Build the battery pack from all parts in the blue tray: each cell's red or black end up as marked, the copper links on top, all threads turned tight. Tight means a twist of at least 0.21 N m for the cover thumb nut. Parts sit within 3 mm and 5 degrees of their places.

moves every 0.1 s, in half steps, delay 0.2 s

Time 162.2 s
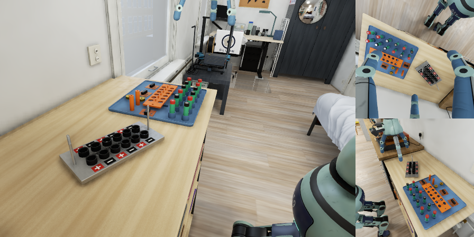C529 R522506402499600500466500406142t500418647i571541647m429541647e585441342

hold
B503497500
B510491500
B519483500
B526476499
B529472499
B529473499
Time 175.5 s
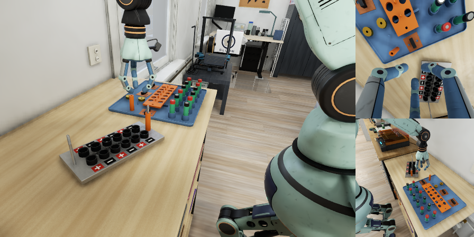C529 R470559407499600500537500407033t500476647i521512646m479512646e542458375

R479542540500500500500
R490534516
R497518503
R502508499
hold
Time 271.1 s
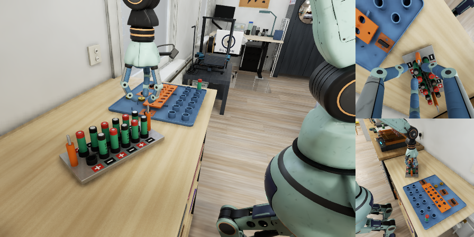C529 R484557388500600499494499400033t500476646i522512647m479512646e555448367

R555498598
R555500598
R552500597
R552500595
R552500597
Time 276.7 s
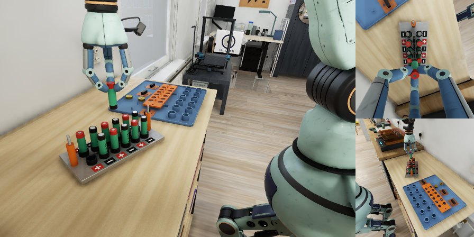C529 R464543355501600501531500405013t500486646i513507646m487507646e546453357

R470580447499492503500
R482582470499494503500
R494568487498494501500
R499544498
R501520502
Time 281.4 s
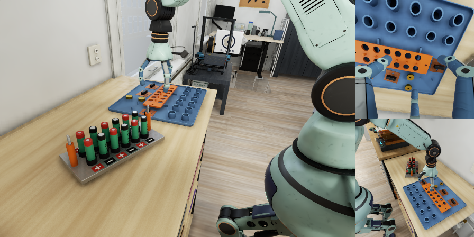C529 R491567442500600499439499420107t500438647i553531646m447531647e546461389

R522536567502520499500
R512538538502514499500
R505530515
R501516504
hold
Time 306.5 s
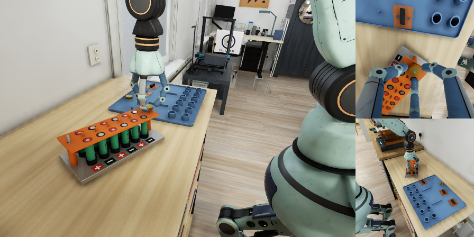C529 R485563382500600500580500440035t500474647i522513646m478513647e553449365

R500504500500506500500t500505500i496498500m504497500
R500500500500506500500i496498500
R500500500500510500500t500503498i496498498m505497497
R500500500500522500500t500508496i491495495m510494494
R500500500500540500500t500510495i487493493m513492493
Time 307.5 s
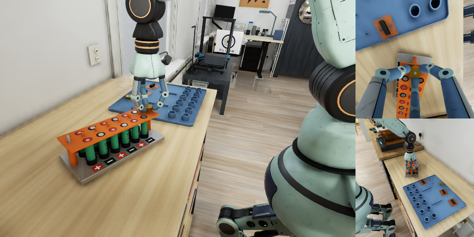C529 R485564382500600500527500404022t500481646i517510646m484510646e552450365

R500498500500606500500t500512495i485492493m515491492
R500498500500606500500
R500500500500608500500
R500500500500608500500
R500500500502606499500
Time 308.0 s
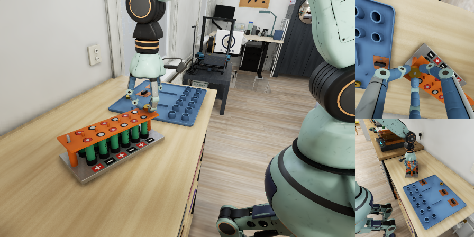C529 R485564382500600500425500434022t500481646i517509646m484510646e553450365

R500500500502608499500
R500500500500606500500
R500500500500606500500
R500500500500606500500
R500500500501608502500
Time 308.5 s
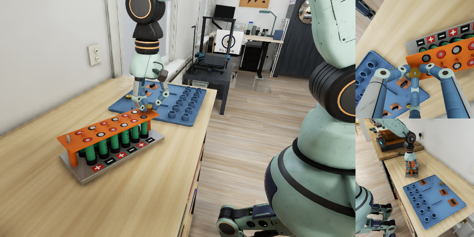C529 R485564382500600500402500518022t500481646i517509646m484510646e552450365

R500500500501608502500
R500500500500606500500
R498500501500606500500
R498500501500606500500t500512494i485493492m514490492
R500500500500606500500
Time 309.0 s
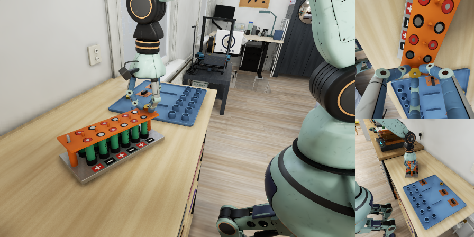C529 R485564382500600500464500593022t500481646i517509646m484510646e553450365

R500500500500606500500
R500500500500608500500
R500498500502608499500
R500498500502606499500
R500500500500606500500
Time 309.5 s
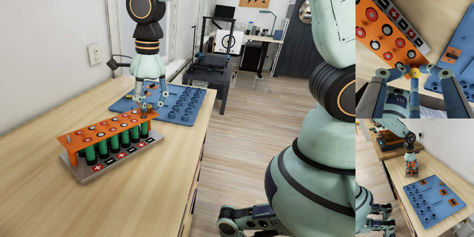C529 R485564382500600500568500574022t500481646i516510646m483509646e553450365

R500500500500602500500
R500498500500584500500
R500498500500560500500
R500500500500532500500t500510496i489493494m513493494
Rt500508496i491494495m510495495
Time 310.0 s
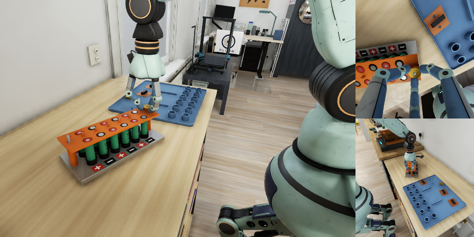C529 R485564382500600500600500499022t500481646i516510646m483509646e553450365

hold
Rm510494495
Rt500506498i493496497m508495497
R500498500500496500500t500502499i498498499m503498499
R500498500500492500500t500499500i501500500m499501500
R500494500500480500500t500497500i503502500m498502500
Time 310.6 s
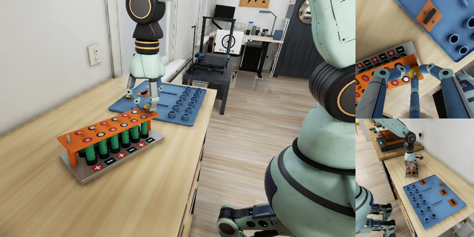C529 R485564382500600500600500495023t500481646i517510646m483510646e553450365

R500488500500464500500t500496500i503502500m497502500
R500490500500434500500
R500496500500406500500t500498500m497501500
R500500500500394500500t500499500i501501500m498501500
R500500500500392500500t500499500i501501500
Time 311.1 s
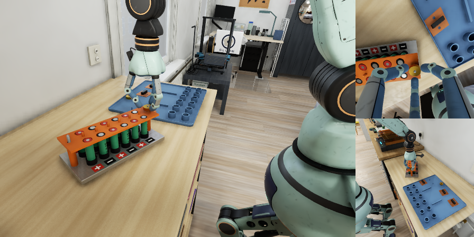C529 R485562382500600500594500535031t500476646i520512646m480512647e553449365

R500500500500392500500
R500500500500394500500t500499500
R500500500500392500500i501500500
R500500500498392501500
R502500499497392499500
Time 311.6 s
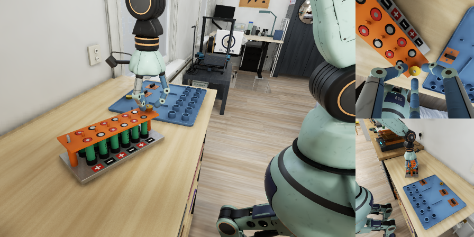C529 R485562382500600500509500600034t500475646i522513646m478513647e554449365

R500500500500392500500
R500502500500392500500
R500500500500392500500
R500500500500392500500
R500500500500392500500
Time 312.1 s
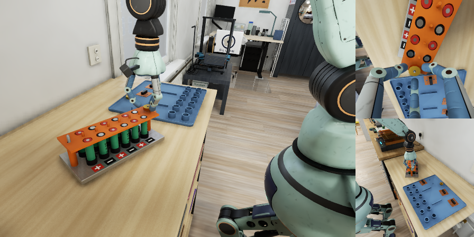C529 R485563382500600500427500568035t500474646i522513646m478513647e554449365

R500500500500392500500
R500500500500392500500
R500500500500394500500
R500500500500392500500
R500500500500392500500
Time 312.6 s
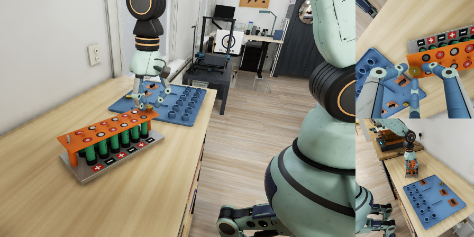C529 R485563382499600500404499472035t500474646i522513646m478513647e554449365

R500500500500392500500
R500500500500392500500
R500500500500392500500
R500500500500392500500
R500500500500392500500
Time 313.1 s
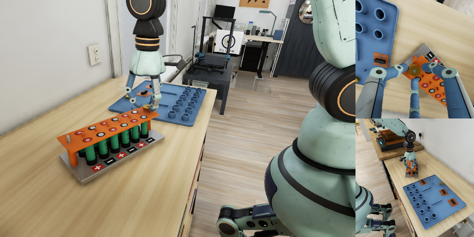C529 R485562382500600500474499403035t500474646i522513646m478513647e554449365

R500500500500394500500
R500500500500396500500
R500500500500416500500
R500500500500438500500
R500500500500468500500
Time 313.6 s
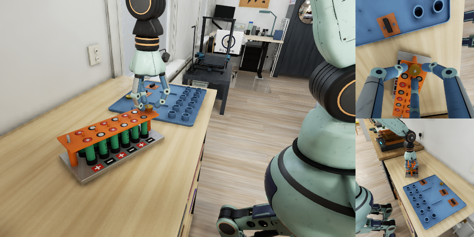C529 R485562382500600500566500425035t500474646i522513646m478513647e553449365

hold
hold
R500508500500502500500t500504500i497498500m505498500
R500512500500504500500
R500510500500506500500t500504501i497498501m505497500
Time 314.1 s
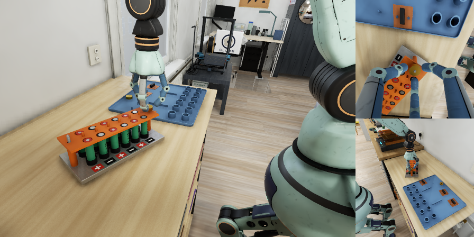C529 R485563382500600500580500440034t500475646i522513646m478512647e553449365

R500504500500506500500t500504501i496498501m504497500
R500500500500506500500t500504500i496498500m500499500
R501500502500510500500t500503498i497498498m504497498
R501500502500524500500t500506497i493496496m509495496
R500500500500540500500t500508496i490495495m512493494
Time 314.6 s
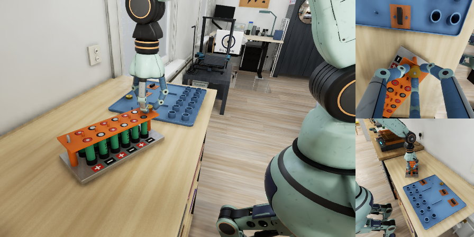C529 R485564382500600500576500435025t500480647i518510647m482511647e552450365

R500500500500568500500t500509496i490495495m512492494
R500500500502592499500i489495495
R500498500502604499500t500509496m512491493
R500498500500606500500t500510495i487494493m513490492
R500500500500606500500t500512495i485493493m515489492
